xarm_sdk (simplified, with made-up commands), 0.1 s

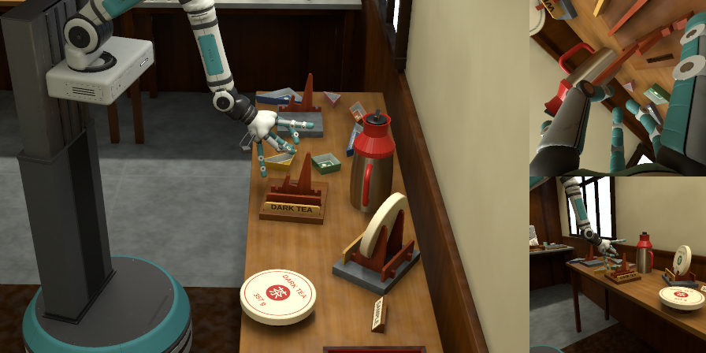R 672 52 987, 78 15 -61, -18 98 1, 28, tips 0 -22 147, 112 -37 129, 13 17 147, -13 17 147, -111 -36 131. Base. Camera 1209 -1984 2203, -25 81 -53, 96 29 0
arm.set_servo_cartesian([672.3, 51.6, 987.3, 179.0, 52.6, -170.7])
arm.set_gripper_position(149)
arm.move_thumb(0.0, -22.1, 146.8)
arm.move_index(112.5, -36.7, 129.4)
arm.move_middle(13.0, 17.5, 146.6)
arm.move_ring(-13.0, 17.4, 146.7)
arm.move_little(-111.4, -36.2, 130.6)
base.move(0.0, 0.0, 0.0)

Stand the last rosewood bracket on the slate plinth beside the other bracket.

arm.set_servo_cartesian([679.9, 24.6, 987.9, 179.5, 54.1, -171.2])
arm.set_gripper_position(150)
arm.move_thumb(0.0, -22.2, 146.8)
arm.move_index(112.5, -36.8, 129.3)
arm.move_middle(13.2, 17.5, 146.6)
arm.move_ring(-13.1, 17.4, 146.6)
arm.move_little(-113.2, -36.7, 129.5)
